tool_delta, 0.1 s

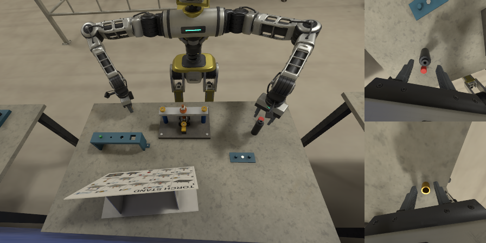R -370 778 616, 0 100 0, -38 0 93, 43. L 332 662 428, 0 100 0, -74 0 68, 57. Base. Camera 800, -6 84 54, 100 7 0

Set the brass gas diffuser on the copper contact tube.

R500500500500500500462 L500500500 B500500500
